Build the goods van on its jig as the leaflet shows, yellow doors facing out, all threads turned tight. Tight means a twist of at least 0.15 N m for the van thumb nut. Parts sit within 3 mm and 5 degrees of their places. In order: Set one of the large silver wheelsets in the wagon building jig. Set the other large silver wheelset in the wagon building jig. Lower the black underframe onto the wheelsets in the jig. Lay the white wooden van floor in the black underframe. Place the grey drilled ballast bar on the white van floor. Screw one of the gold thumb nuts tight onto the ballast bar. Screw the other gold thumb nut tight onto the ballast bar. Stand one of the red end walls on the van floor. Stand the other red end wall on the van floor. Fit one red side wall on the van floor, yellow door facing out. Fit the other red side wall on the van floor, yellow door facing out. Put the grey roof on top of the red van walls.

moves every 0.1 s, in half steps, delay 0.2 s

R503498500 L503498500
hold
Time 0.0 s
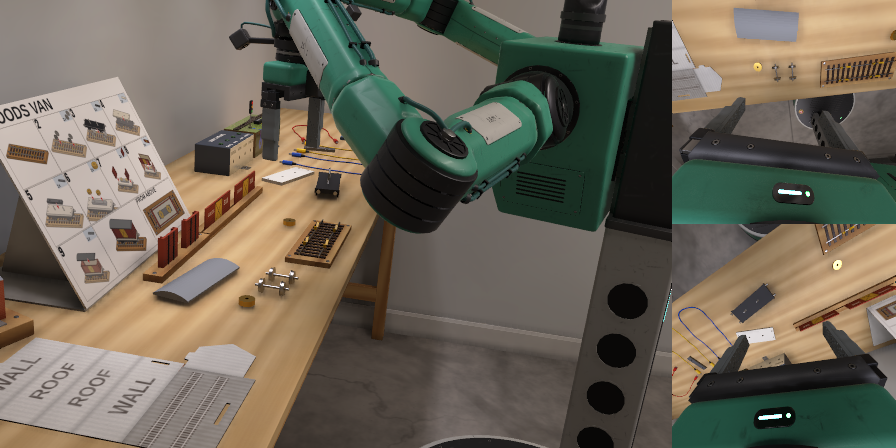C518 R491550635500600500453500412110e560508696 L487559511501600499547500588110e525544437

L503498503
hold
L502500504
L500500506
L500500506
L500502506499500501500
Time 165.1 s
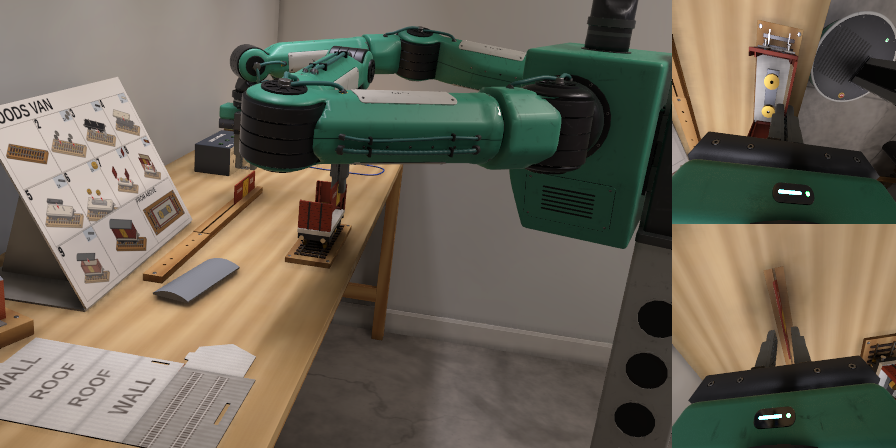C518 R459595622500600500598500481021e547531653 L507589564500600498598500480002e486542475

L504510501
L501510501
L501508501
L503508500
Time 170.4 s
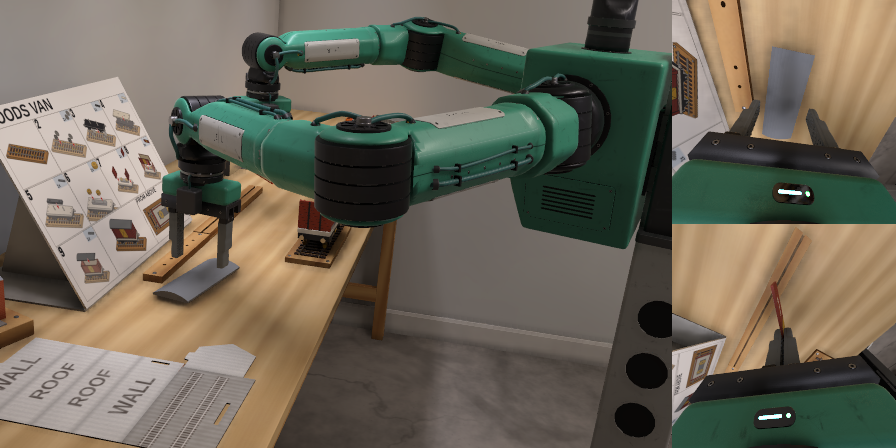C518 R468587607500600500576500565002e549525656 L455605511500600499593499464069e511545436

R534482453500416500500
R534480453500416500500
R534480453500416500500
R534480450500416500500
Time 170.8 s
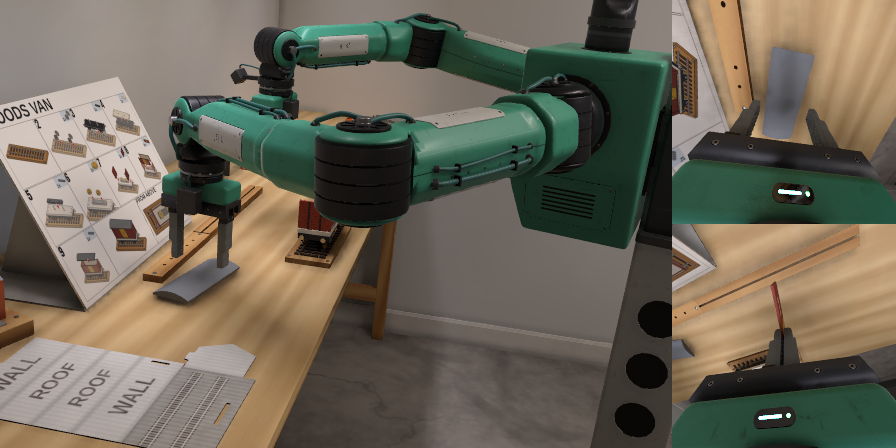C518 R476583596500600500521500598002e549524655 L455605511500600499593499464069e511545436

R534480450500416500500
R534480450499414499500
R537480450499416499500
R538480445500416500500
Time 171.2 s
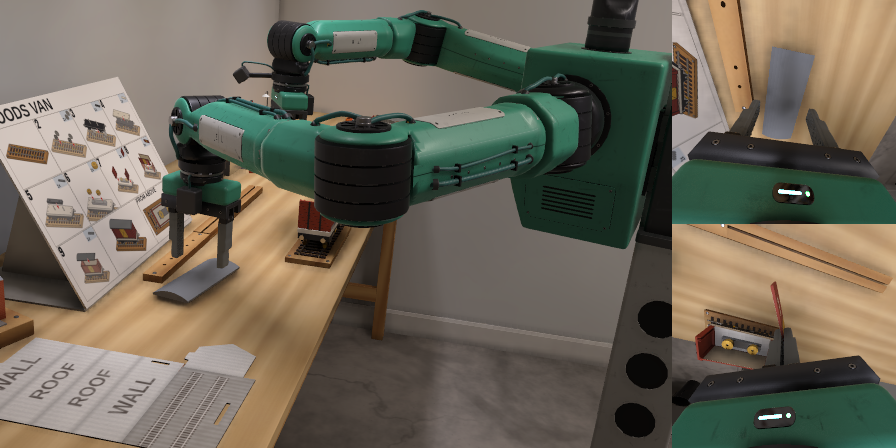C518 R483579585500600500457499590002e548522652 L455605511500600499593499464069e511545436

R541484443500416500500
R540488441499420499500
R533502451499436499500
R526516464500454500500
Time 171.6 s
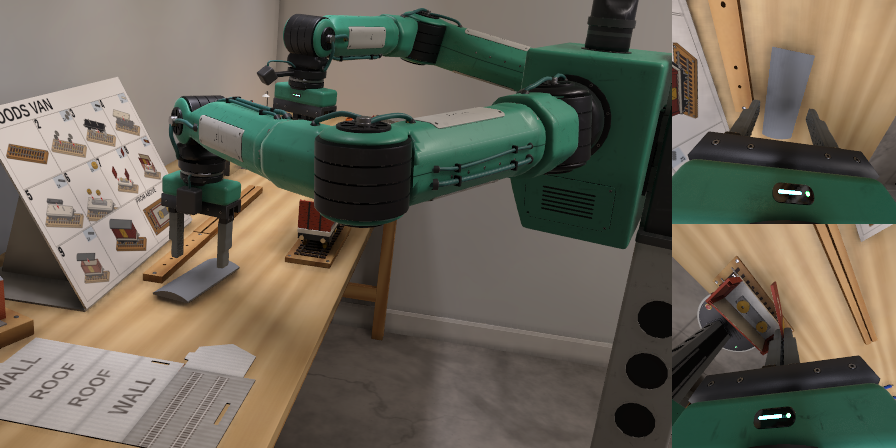C518 R491576573500600500411500546002e546522648 L455605511500600499593499464069e511545436

R517516483500476500500
R507512496
R503508500
R503506500500500500500
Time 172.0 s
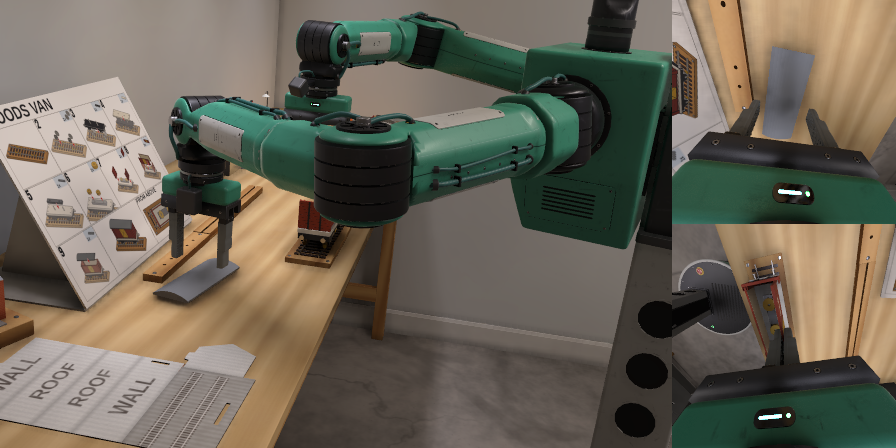C518 R496578566500600500402500518002e545524645 L455605511500600499593499464069e511545436

hold
hold
R503498503
hold
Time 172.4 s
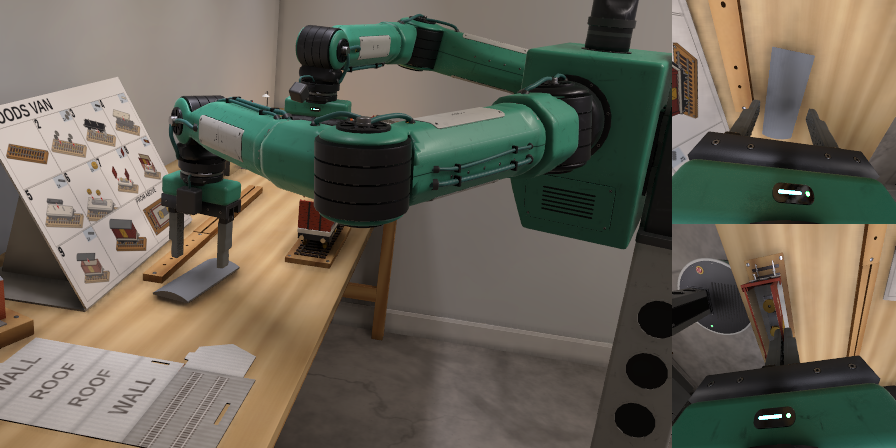C518 R496580566500600500402500518002e545525645 L455605511500600499593499464069e511545436

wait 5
R503500500
R501502501
R500502503
R501502501
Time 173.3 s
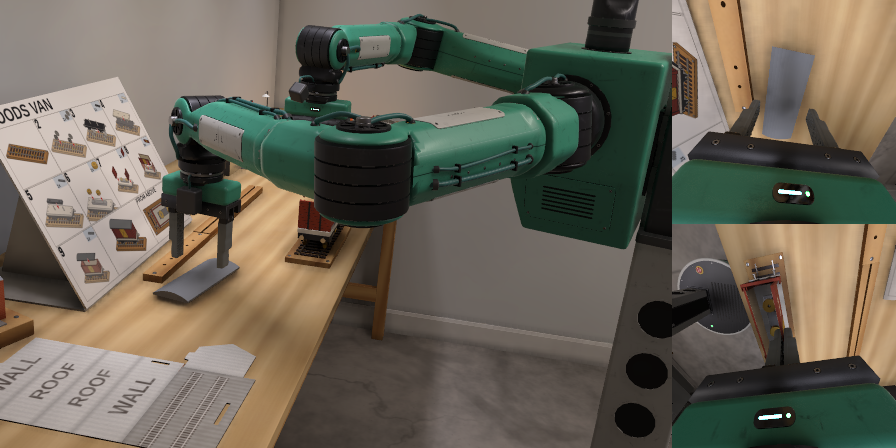C518 R495580566500600500402500518002e545525645 L455605511500600499593499464069e511545436

R503504500
R504504501
R504502501
R501502501
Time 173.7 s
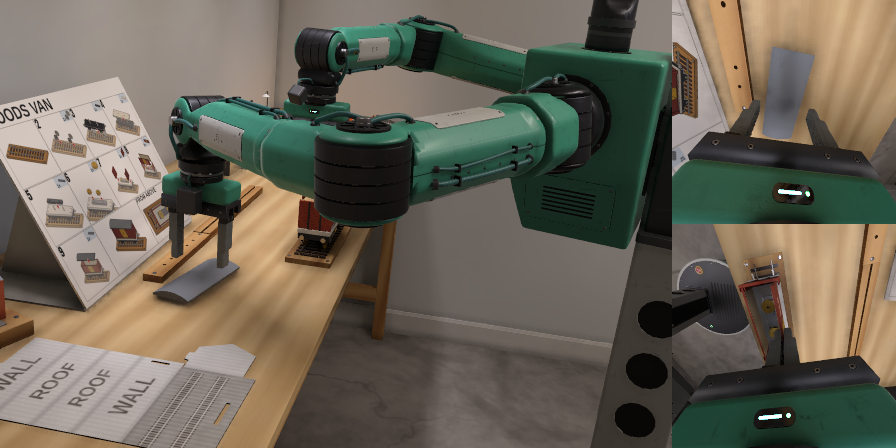C518 R495581566500600500402500518002e545526645 L455605511500600499593499464069e511545436

R501504501
R503508500
R504510501
R504508501
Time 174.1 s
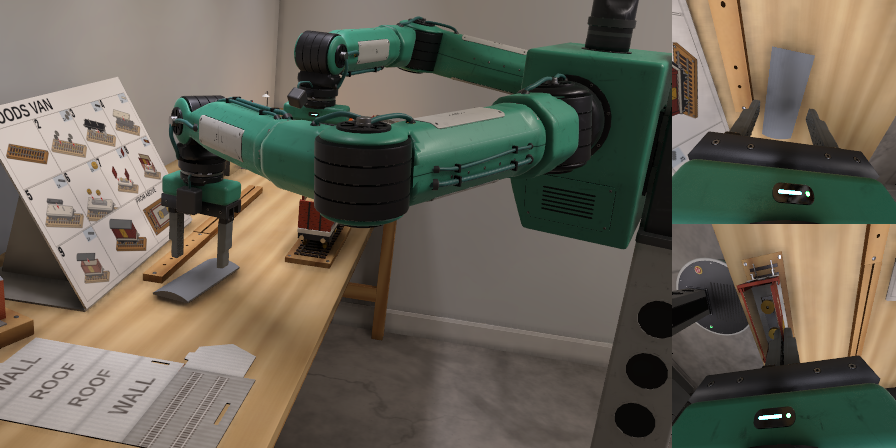C518 R495583566500600500402500518002e545527645 L455605511500600499593499464069e511545436

R503508500
R503508500
R503510500
R501510501
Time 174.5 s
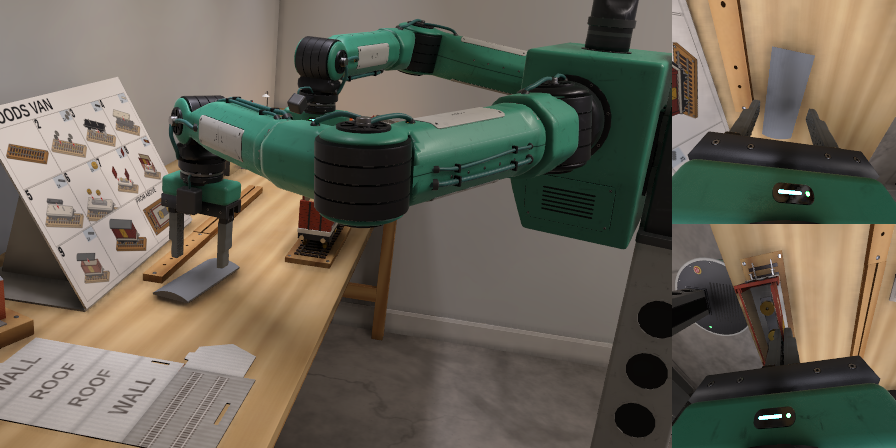C518 R495585566500600500402500518002e545528646 L455605511500600499593499464069e511545436

R501510501
R504508501
R504508501
R504508501
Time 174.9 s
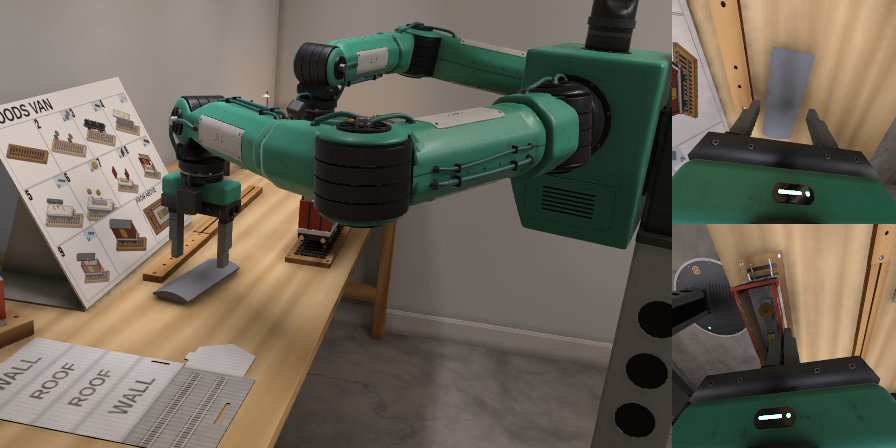C518 R495587566500600500402500518002e545529646 L455605511500600499593499464069e511545436

R503510500
R503510500
R503508500
R503508500
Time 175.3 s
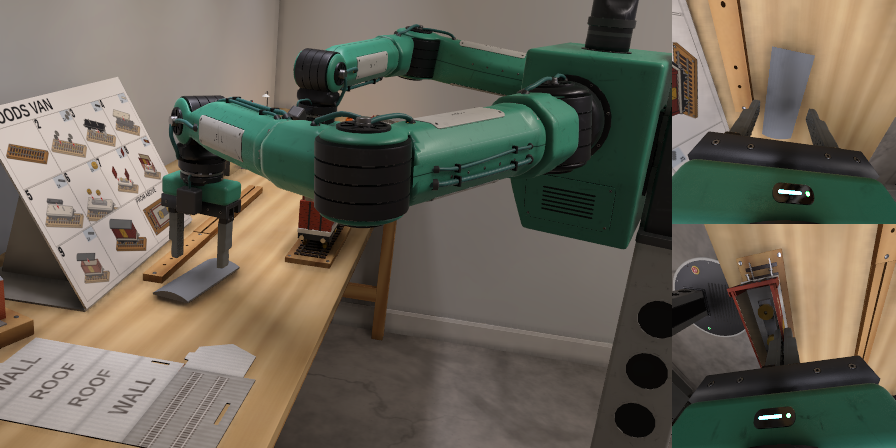C518 R495590566500600500402500518002e544531646 L455605511500600499593499464069e511545436

R501510501
R501510501
R504508501
R504506501
